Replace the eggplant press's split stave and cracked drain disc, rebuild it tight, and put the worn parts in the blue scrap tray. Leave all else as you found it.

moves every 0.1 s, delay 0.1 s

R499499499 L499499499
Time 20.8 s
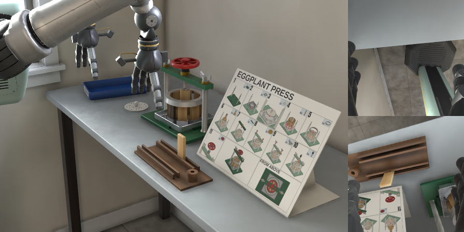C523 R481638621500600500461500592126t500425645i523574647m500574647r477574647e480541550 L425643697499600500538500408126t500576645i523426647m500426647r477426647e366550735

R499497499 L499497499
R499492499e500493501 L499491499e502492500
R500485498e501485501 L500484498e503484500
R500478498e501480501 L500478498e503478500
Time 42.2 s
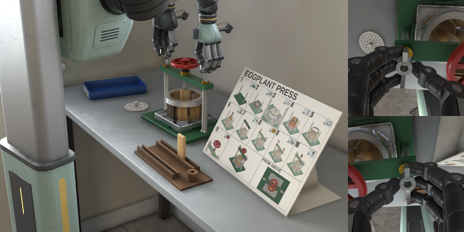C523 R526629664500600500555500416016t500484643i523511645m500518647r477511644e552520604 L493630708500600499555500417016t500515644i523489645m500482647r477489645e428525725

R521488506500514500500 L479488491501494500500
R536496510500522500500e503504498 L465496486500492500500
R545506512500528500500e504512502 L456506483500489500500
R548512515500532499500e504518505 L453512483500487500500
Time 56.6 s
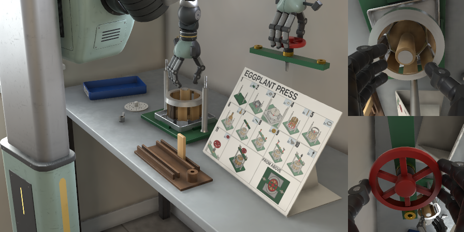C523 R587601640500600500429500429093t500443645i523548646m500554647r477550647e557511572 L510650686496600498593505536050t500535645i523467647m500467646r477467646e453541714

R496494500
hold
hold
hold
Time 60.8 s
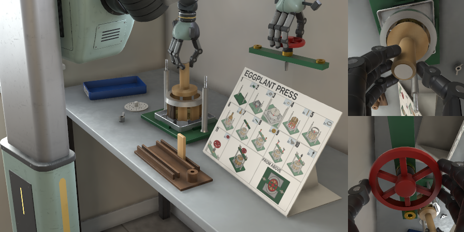C523 R586601640500600500429500429093t500443645i523548646m500554647r477550647e557511572 L509635686496600498593504536029t500522645i523485646m500475647r477483646e449531715

hold
Lt500495499m500508498
L497498499
L493492496500501500500
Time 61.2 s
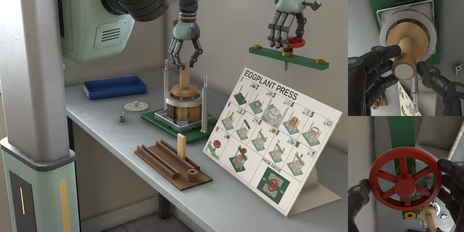C523 R586601640500600500429500429093t500443645i523548646m500554647r477550647e557511572 L509635686496600498593505536030t500522646i523484645m500475647r477483646e449531715

L488484493500502500500t500496498i500499500r500499500
L478483485501503500500
L467488477501504500500t500496499
L461494471500505500500t500494498m500510497r500501500
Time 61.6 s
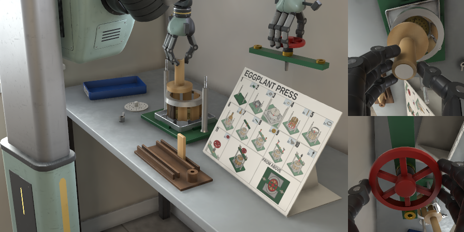C523 R586601641500600500429500429093t500443645i523548646m500554647r477550647e557511572 L503630682496600499594504532030t500523645i523484646m500475647r477482646e447528716

L459499470499506500500t500491498i500502500m500511497r500502500
L460506472500506500500t500490497r500502499e496502503
L464513474500505500500t500491497e501505501
L470523477500506501500t500493498m500510498
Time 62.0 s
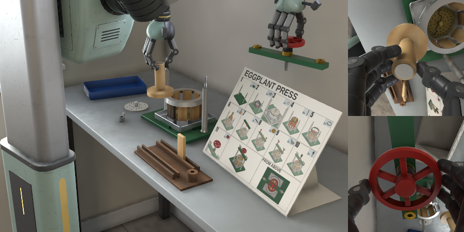C523 R586601640500600500429500429093t500443645i523548646m500554647r477550647e557511572 L485632668496600499597504524029t500522645i523485646m500475647r477484645e443528718

L474532481500506501500t500494498m500509497r500499500
L480539486499506500500i500499500
L485544490499506500500t500495499r500499501
L490546494500505500500m500510497
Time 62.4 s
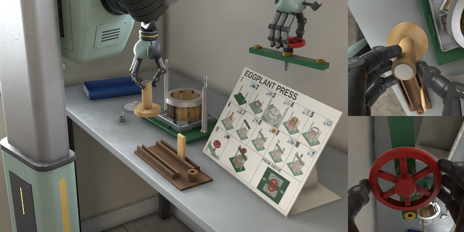C523 R586601640500600500429500429093t500443645i523548646m500554647r477550647e557511572 L476649661495600499599505515029t500522645i523485646m500475647r477483645e448540718

R497495500 L494542497500504500500t500494498m500511497
L496533498e506523497
L497521499500501499500t500494498m500509498
L498513499
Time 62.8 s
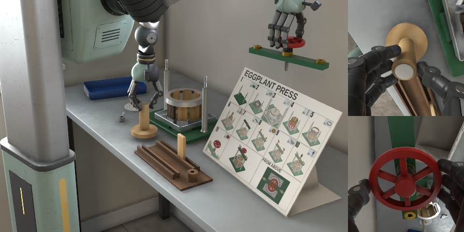C523 R586601641500600500429500429093t500443645i523548646m500554647r477550647e557511572 L475663660495600499599505511029t500522645i523485646m500475647r477483646e451551716

L498510500t500495499m500508498
L498505500500501499500t500498499m500503499
L498502500t500501500m500501500
L498501500500501500500i500499500m500499500r500499500
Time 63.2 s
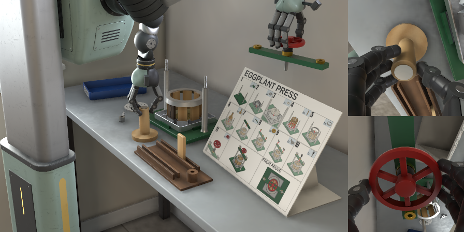C523 R586601640500600500429500429093t500443645i523548646m500554647r477550647e557511572 L475666660496600500599504510030t500522645i523485646m500475647r477483646e451553716

Lt500501500i500498500r500498500
Lt500501500m500499500
Lt500503500i500497500m500498500r500497500
Lt500506500i500492500m500494499r500492500
Lt500509500i500488501m500492500r500489501
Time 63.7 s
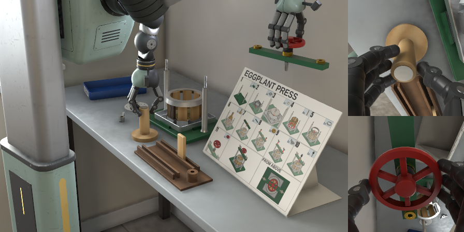C523 R586601641500600500429500429093t500443645i523548646m500554647r477550647e557511572 L475667661495600500599505509034t500524645i523483646m500473647r477481646e452553716

Lt500510500i500486501m500490500r500487501
L498497500t500501500i500496501m500501500r500498500
L498494500t500501500i500497501m500500499r500498500
L498490499t500503500i500496500m500497500r500496500
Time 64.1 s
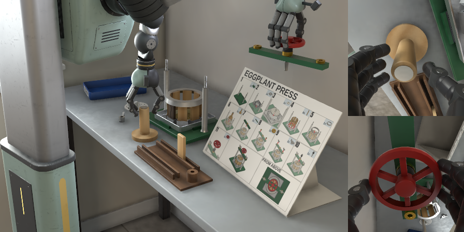C523 R586601641500600500429500429093t500443645i523548646m500554647r477550647e557511572 L475666661495600500599505509048t500532645i523470647m500466647r477470647e451552716

L498488499t500508500i500492500m500492500r500492500
L500484500500499500500t500511500i500489500m500489500r500489500
L502480502500497500500t500512500i500489500m500489500r500489500
L506479506500495499500t500512500i500488500m500488500r500488500
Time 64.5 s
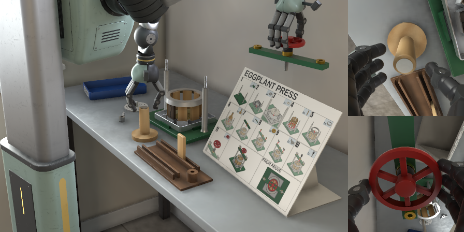C523 R586601640500600500429500429093t500443645i523548646m500554647r477550647e557511572 L476660661496600499599505510064t500539645i523462647m500458647r477462647e450548717

L514479513500493499500t500512500i500488500m500488500r500488500
L521482518500490500500t500513500i500488500m500488500r500488500
L527486521500488500500t500513500i500489500m500489500r500489500
L529490522500486499500t500513499i500489499m500489499r500489499e498492501
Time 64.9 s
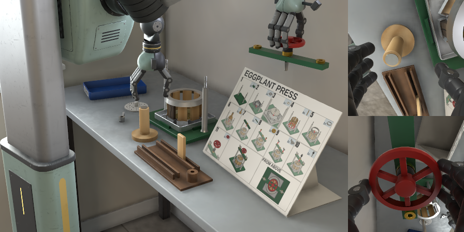C523 R586601640500600500429500429093t500443645i523548646m500554647r477550647e557511572 L482653666496600499598504520089t500551646i523449647m500445647r477449647e448543718

L530491523500485499500t500513499i500489499m500489499r500489499
L530493524501486499500t500513500i500488500m500489500r500488500
L529495523501487499500t500512500m500489499
L528498523501487498500t500510499i500489499m500490497r500489499
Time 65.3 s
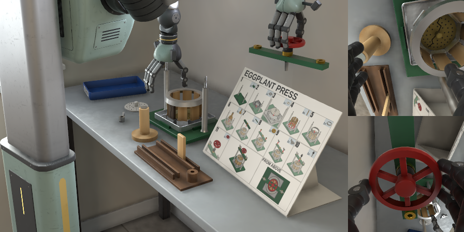C523 R586601641500600500430500429093t500443645i523548646m500554647r477550647e557511572 L497649677497600499590503543123t500569645i523432647m500428646r477432647e448541718

L525502520500489498500t500510497i500489497m500490495r500489497
L520507516500491499500t500512494i500488494m500489493r500488494
L513511511501493499500t500513492i500489493m500488492r500489493
L506513506501496499500m500492495
